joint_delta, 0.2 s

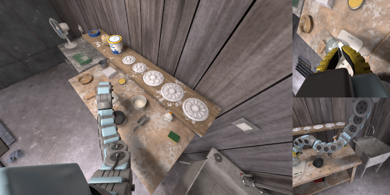R joints -67 11 -17 20 -17 -28 12, 147 714 1089, -6 58 -81, 88 -36 -32, 3. Torso joints 490. Base. Camera 248 63 1825, 22 48 -85, 91 -41 0

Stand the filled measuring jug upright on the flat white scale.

R526504499476519526511497 B500500500
